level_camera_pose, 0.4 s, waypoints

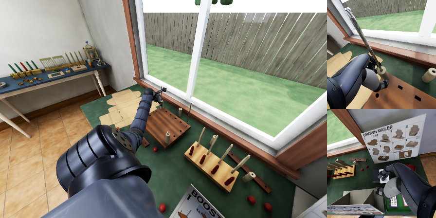R 502 339 -194, -61 65 45, 79 49 37, 28, tips 15 25 124, 23 68 125, 7 68 126, -10 41 66, -21 39 60. L -19 575 734, 36 93 5, 7 2 -100, 25, tips 15 -19 124, 16 -75 125, 6 -43 74, -10 -41 65, -21 -39 59. Base. Head 52 41. Camera 688, 0 66 75, 100 0 0
R626585201439565545579549537028t500500500i500500500m500500500r500500500l500500500 L495644434536593505507502400025t500500500i500500500m500500500r500500500l500500500 B500500500 E500500

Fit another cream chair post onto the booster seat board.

R626585201439565545579549537027 L482614423536593505507502400025m499500500r500501501 E499500
